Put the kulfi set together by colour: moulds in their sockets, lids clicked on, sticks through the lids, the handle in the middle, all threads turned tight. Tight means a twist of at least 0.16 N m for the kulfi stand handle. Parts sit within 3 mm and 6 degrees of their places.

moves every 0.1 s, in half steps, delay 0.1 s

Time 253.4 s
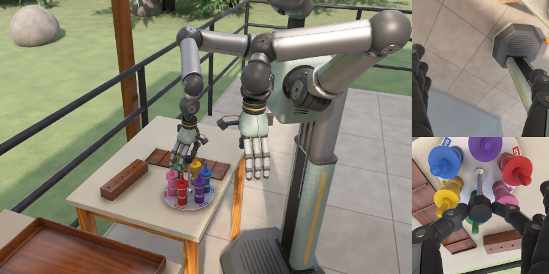C530 R486695547498600501433499425025t500477645i523578645m500520646r477578645e484594614 L532634454501600500482500598126t500576645i523426647m500426647r477426647e607548461

R501498503498500499500
hold
R503500503500500500500
Rt500511497m500486496
Rt500504499m500495499
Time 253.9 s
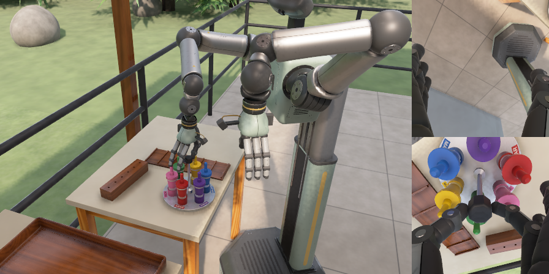C530 R486695547498600500433499425025t500477645i523578645m500520646r477578645e484594615 L532634454501600500482500598126t500576645i523426647m500426647r477426647e607548461

Rt500499500m500499500
Rm500500499
Rt500499500
Rt500499500m500500499
R501498503t500497500m500502500
Rt500494500i500508496m500505501r500508496
Rt500495500i500514492m500506501r500514492
Rt500498500i500518488m500504500r500516491
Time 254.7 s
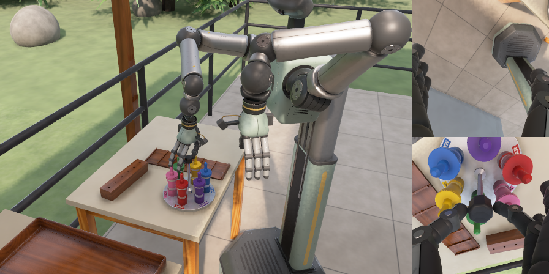C530 R486695547498600501433499425037t500471645i523585642m500526647r477584642e484594615 L532634454501600500482500598126t500576645i523426647m500426647r477426647e607548461

R502498501500492500500i500513491m500501500r500513491
R502498501500456500500i500511492r500511491
R501498503503418499500r500504496
R501498503503400499500i500504496r500507494e511468489
R502498501503398499500i500502498
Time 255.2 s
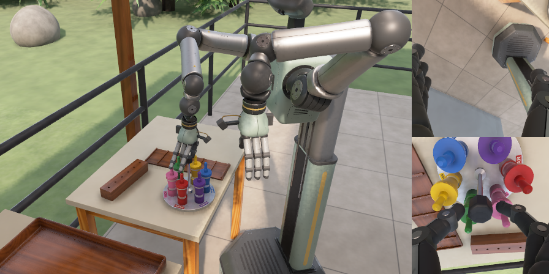C530 R486695547498600501470500405039t500471645i523601631m500527647r477596635e486590613 L532634454501600500482500598126t500576645i523426647m500426647r477426647e607548462

R501498503503396499500
R501498503503396499500
R501498503501398498500r500503497e513470488
R501498503501396498500r500503497
R501498503503396499500
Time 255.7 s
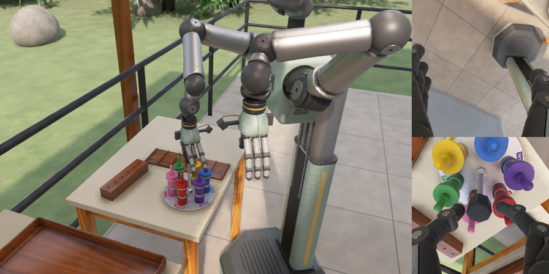C530 R486695547498600500563501422039t500471645i523603629m500527647r477600631e489582610 L532634454501600500482500598126t500576645i523426647m500426647r477426647e607548462

R501498503503398499500e518470481
R501498503503398499500
R501498503502398501500
R503498503503396499500
R503498503503396499500e508492490
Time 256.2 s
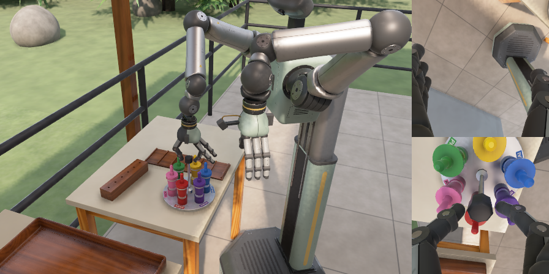C530 R486695547498600501600502508039t500471645i523603629m500527647r477600631e494574606 L532634454501600500482500598126t500576645i523426647m500426647r477426647e607548461

R502498501503398499500
R501498503503396499500e501500498
R501498503501396498500e495506502
R501498503501398498500e498502499
R501498503503398499500e498504499
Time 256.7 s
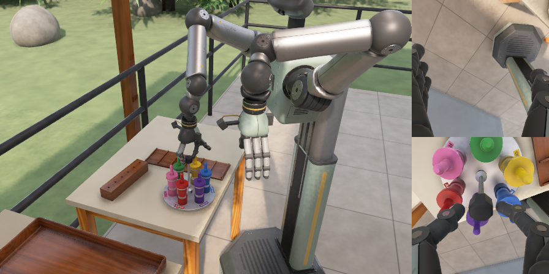C530 R486695547498600500540500592039t500471645i523603629m500527647r477600631e494574606 L532634454501600500482500598126t500576645i523426647m500426647r477426647e607548461

R502498501503396499500e501504496
R501500503502396501500e501502498
R501498503502396501500e498502499
R503498503503398499500e501498498
R501498503503398499500e498504499
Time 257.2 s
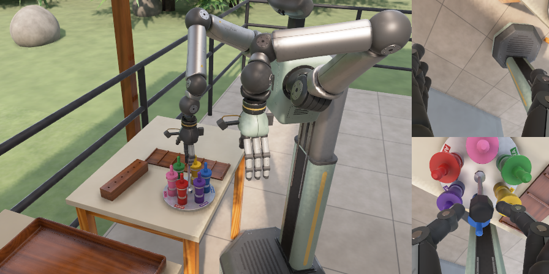C530 R486695547498600500446498584039t500471645i523603629m500527647r477600631e494574605 L532634454501600500482500598126t500576645i523426647m500426647r477426647e607548461

R501498503503396499500e499504497
R501498503503396499500e501500498
R501498503503396499500
R504498501503404499500
R502498501500440500500
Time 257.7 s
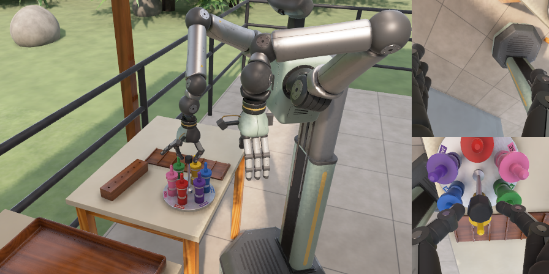C530 R486695547498600501400498504039t500471645i523603629m500527647r477600631e496571604 L532634454501600500482500598126t500576645i523426647m500426647r477426647e607548461

R501498503500478500500
hold
hold
Rt500502500m500498500r500502498
Rt500506500m500495500
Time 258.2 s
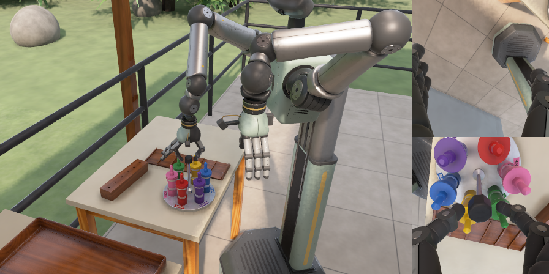C530 R486695547498600501400498494038t500471645i523603629m500527647r477600632e497571603 L532634454501600500482500598126t500576645i523426647m500426647r477426647e607548461

Rt500509500m500492500
Rt500511500m500490500r500503497
Rt500507498i500498502m500489497r500502498
Rt500518492i500495504m500473487r500499500
Rt500529485i500494505m500458474r500497502
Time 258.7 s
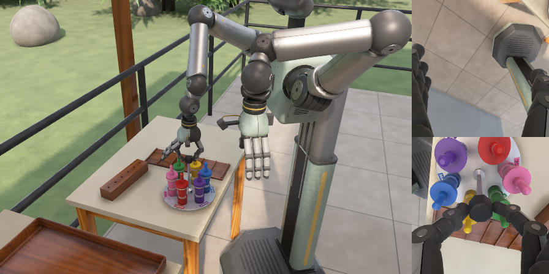C530 R486695547498600501400498494025t500477645i523601631m500520646r477598634e496571603 L532634454501600500482500598126t500576645i523426647m500426647r477426647e607548461

Rt500531483i500494505m500457472r500496503
R501498503500508500500t500533483i500494505m500455472r500496503
R501498503499546502500i500493505r500498502
R501498503497586501500t500532484i500493505r500499501
R501498503496602500500i500493504
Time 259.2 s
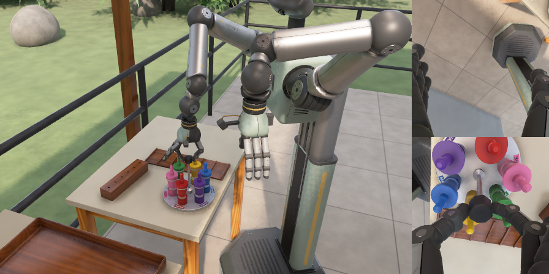C530 R486695547498600501404498527023t500479644i523591638m500520646r477590639e494574605 L532634454501600500482500598126t500576645i523426647m500426647r477426647e607548461

R501498503497606501500i500493504r500499500
R503498503497606501500i500493504
R503498503497608501500i500493504
R504498501497606501500
R504498501497606501500
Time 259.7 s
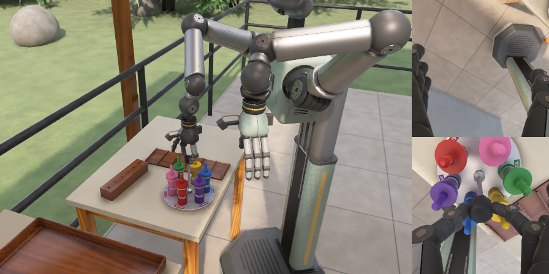C530 R486695547498600501473499596023t500479644i523581644m500520646r477584643e489582610 L532634454501600500482500598126t500576645i523426647m500426647r477426647e607548461

R504498501497606501500
R504498501497608503500
R504500501497606503500e491526507
R504500500496606500500
R504500500496608500500
